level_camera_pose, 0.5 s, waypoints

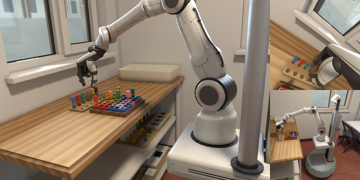R -268 292 1224, -4 100 4, -85 -5 52, 25, tips 21 34 177, 21 99 178, 9 62 105, -14 57 94, -31 55 85. Base. Camera 426, -1 27 96, 100 5 0
R433573556496600504415495552025t500500500i500500500m500500500r500500500l500500500 B500500500

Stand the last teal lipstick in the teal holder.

R424578559494600503410494542024i500501500
